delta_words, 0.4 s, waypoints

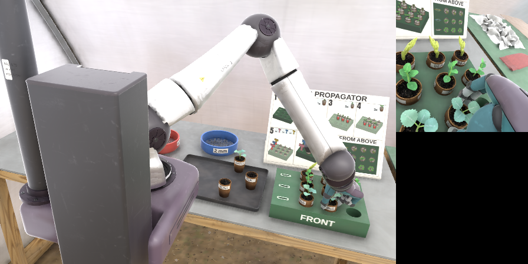R 405 593 772, -12 97 22, 88 0 48, 35, tips 15 21 124, 24 71 126, 7 71 125, -10 43 56, -22 42 51. Base. Camera 662, 1 44 90, 100 -3 0

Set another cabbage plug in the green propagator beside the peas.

R left 1 up 2 open 18t500492500i500510500m500510500r500498503l500498503 B500500500
